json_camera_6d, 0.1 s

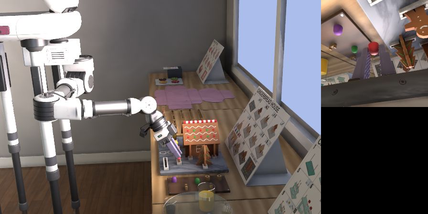R 66 179 1551, 54 83 14, 20 -29 93, 17. Base. Camera 1529, -4 -95 -30
{"arm": {"position": [0.066, 0.179, 1.551], "rotation": [-0.818, 0.473, 0.327, 0.205, -0.292, 0.934], "gripper": 0.017}, "base": [0.000, 0.000, 0.000]}

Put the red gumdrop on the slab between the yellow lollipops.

{"arm": {"position": [0.052, 0.156, 1.595], "rotation": [-0.832, 0.480, 0.280, 0.145, -0.300, 0.943], "gripper": 0.012}, "base": [0.000, 0.000, 0.000]}
